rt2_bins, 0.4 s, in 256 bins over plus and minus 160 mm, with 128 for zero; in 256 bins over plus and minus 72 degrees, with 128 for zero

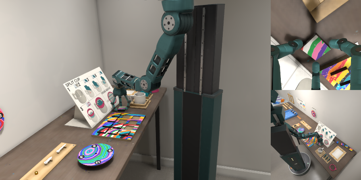R 4 -487 24, 0 0 -100, 64 77 0, 64, tips 0 -40 152, 35 20 152, -35 20 152. Base. Camera 888 521 602, -68 -66 -33, -68 73 -6

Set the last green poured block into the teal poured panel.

0 128 128 125 128 128 128 188 128 134 128 123 126 129 134 124 128 128 128 128
